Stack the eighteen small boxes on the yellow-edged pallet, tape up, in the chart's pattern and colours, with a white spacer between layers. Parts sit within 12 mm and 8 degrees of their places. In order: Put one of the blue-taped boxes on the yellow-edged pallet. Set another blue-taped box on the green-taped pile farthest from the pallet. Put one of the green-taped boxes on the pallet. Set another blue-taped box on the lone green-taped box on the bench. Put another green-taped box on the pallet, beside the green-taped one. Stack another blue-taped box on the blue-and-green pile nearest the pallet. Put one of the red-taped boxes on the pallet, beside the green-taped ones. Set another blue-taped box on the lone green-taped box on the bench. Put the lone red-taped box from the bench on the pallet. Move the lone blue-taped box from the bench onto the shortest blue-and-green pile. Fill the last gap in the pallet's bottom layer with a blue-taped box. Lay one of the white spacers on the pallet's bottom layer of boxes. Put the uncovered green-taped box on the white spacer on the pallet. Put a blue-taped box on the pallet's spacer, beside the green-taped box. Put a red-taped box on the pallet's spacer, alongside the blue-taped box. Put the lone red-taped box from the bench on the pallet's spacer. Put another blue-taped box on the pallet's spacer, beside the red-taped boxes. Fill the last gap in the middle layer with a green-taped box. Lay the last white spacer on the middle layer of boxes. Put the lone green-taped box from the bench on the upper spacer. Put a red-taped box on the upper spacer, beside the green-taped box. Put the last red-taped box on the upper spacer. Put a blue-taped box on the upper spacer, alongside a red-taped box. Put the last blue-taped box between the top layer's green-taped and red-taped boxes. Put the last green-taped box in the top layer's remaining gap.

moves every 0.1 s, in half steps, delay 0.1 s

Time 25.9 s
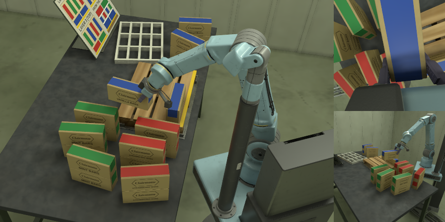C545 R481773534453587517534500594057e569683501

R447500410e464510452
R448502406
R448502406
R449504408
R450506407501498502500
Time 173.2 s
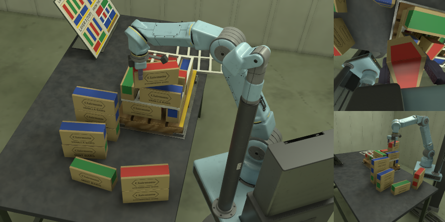C545 R483753552500600500474500596057e556691517

R502476571500464500500e486518535
R502480571501464498500
R503484570501464498500
R502488571500464500500
R502494571500464500500
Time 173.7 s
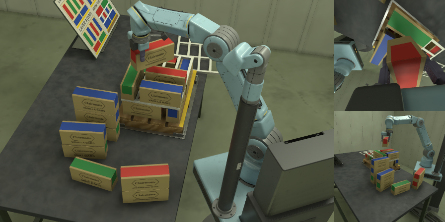C545 R484748570500600499445501583057e552696526

R501496569502464499500
R502500573502464499500
R502504571502464501500
R502510571500464500500
R501514569500464500500
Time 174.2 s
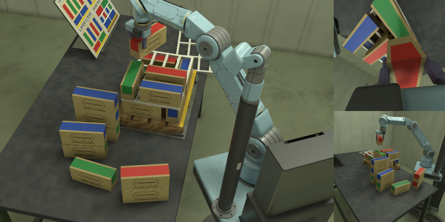C545 R484748590500600500420500559057e548706539

R501526571502464501500
R502534571502464499500
R502552567502466499500
R500572558500470500500
R502586538500482500500
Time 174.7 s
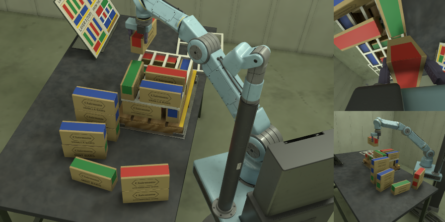C545 R485757609500600500404501529057e542722553

R502596521502492501500
R501582504
R500562500
R499534498
hold
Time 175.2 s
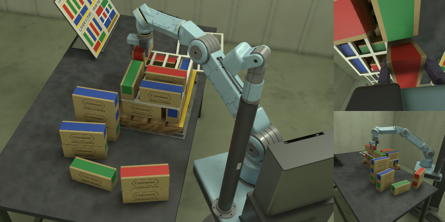C545 R485781615501600499402501520057e544726559

R500496500
hold
hold
hold
R500508500
R500520500
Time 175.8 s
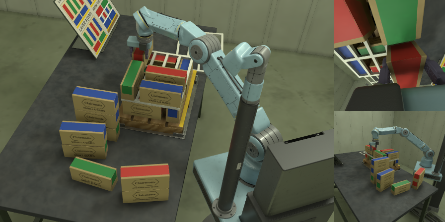C545 R485781615500600499402500520057e544726559

R500526500502500501500
R500522500
R500512500
hold
R500504500498500499500
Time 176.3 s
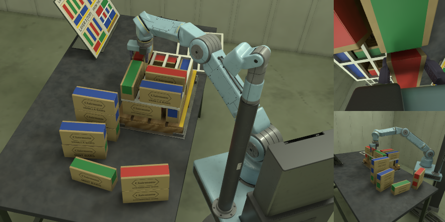C545 R485786615500600501402499520057e545726559

hold
hold
R502504501496500499515
hold
hold
hold
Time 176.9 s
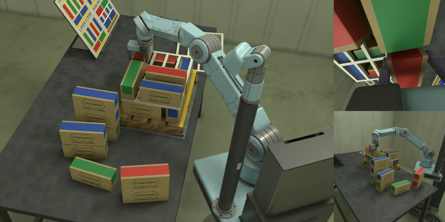C545 R485787615500600500402500520072e544726559

R500494500
R504478499
R505454495
R499430489500504500500
R486426475500510500500
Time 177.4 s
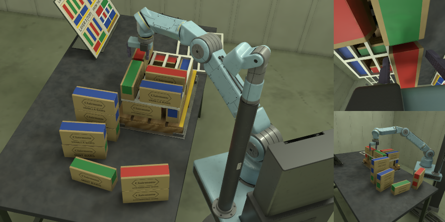C545 R486777614500600500402500521072e545724557

R467448447498520499500
R452470422496530501500
R447484410496534501500
R450490413498536501500
R447492410498536501500
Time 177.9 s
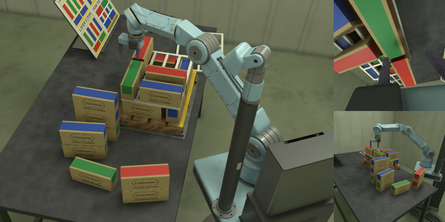C545 R474769594498600497412500547072e540717547

R447494410497536503500
R445498409497536503500
R447498410497536503500
R446500412497534503500
R447500410497534503500
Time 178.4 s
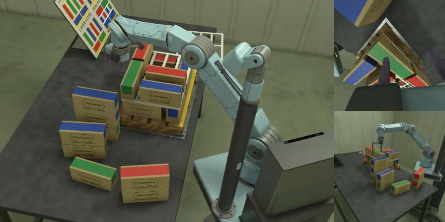C545 R461768572495600495430500571072e536714537

R445504409497536503500
R446504412497536503500
R444504411499536504500
R446506414499534504500
R445508409498536506500
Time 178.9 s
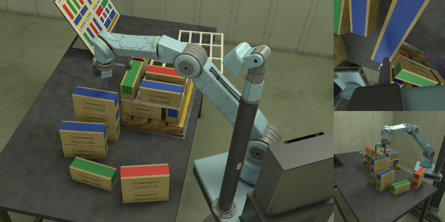C545 R446769547490599496457500590072e528714524

R446512412498536506500
R446512412499536504500
R448516414499534504500
R447522416501534504500
R451532424501530504500
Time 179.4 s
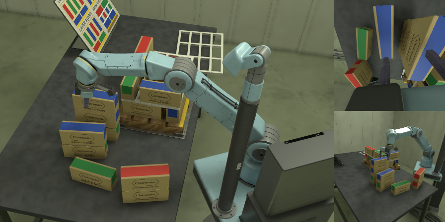C545 R429773521484599499493500600072e518720508

R465558442501522504500
R480574467499514502500
R491574487
R499558498
R502528501
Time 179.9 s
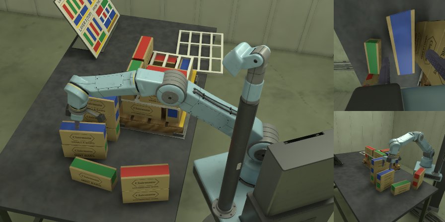C545 R424789512483599501505500600072e513726503

hold
hold
hold
hold
R501520504500502500500
R502538507
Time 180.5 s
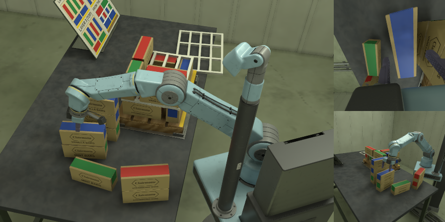C545 R424791512483599501505500600072e513726503

R502548507500502500500
R503546503
R501542504
R500532506
R501516504
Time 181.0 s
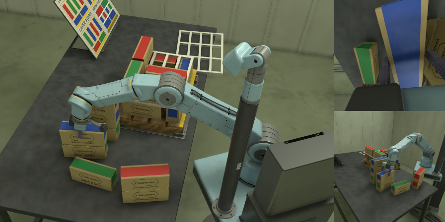C545 R424804514483599501506500600072e511730504

hold
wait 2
R500502500500500500460
R500502500500500500460
R500500500500500500460
R500500500500500500460
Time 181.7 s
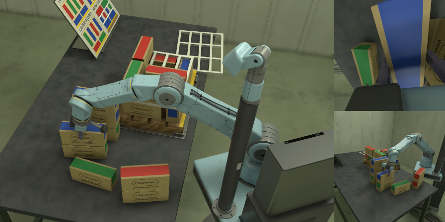C545 R425805514483599501506500600063e511730505

R500500500500500500490
R500500500500500500490
R500494500500500500490
R500468500
R498436499
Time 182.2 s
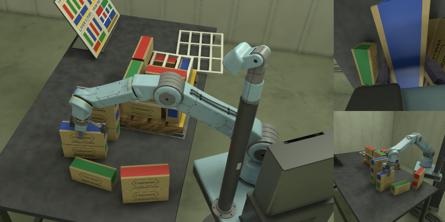C545 R425803514483599500506501600057e511729505

R500408500
R500392500
R500386500
R503390505
R517396520
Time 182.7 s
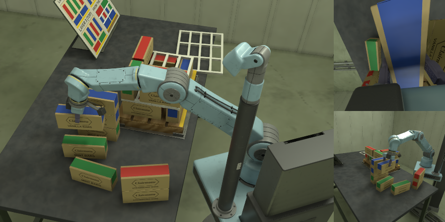C545 R425778514483599501506501600057e514724504

R533406537500502500500
R549420556
R560436565502502501500
R568448574500504500500
R570458574500504500500
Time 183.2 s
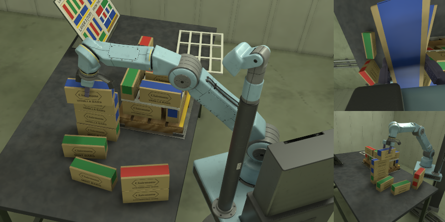C545 R437756527483598501508500600057e523713508

R571468579500504500500e555454520
R574472582
R576478582502504501500
R577484580502504499500
R577488580501504498500
